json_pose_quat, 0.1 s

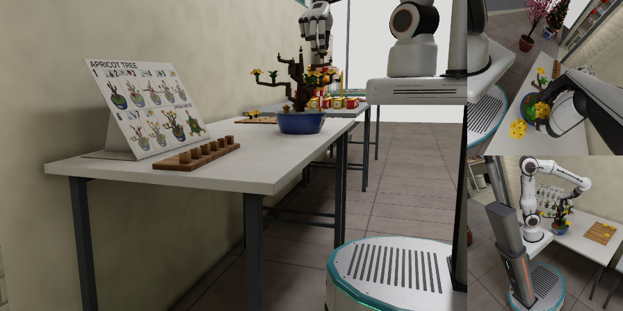R 375 -99 1044, -4 -1 -100, 11 99 -1, 43, tips 21 31 177, 35 94 178, 9 97 178, -14 61 80, -31 60 73. Base. Camera 70 1471 945, 39 -90 -19, -92 -39 -2
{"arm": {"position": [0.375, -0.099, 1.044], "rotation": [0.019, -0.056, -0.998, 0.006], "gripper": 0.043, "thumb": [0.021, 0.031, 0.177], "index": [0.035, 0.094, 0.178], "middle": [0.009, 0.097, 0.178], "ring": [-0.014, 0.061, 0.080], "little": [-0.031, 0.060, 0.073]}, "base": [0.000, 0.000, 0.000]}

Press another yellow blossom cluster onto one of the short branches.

{"arm": {"position": [0.351, -0.052, 1.060], "rotation": [0.024, 0.013, -1.000, 0.001], "gripper": 0.028, "thumb": [0.024, 0.060, 0.169], "index": [0.032, 0.079, 0.174], "middle": [0.008, 0.085, 0.174], "little": [-0.031, 0.060, 0.072]}}
